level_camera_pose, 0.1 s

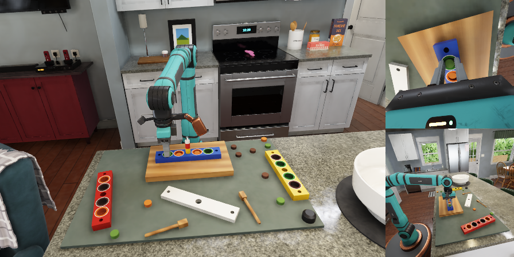R -129 537 804, 0 100 0, -5 0 100, 23. Base. Camera 610, -3 48 88, 100 5 0
R468634451500600500495500600023 B500500500

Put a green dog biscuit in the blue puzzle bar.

R468634451500600500495500600038
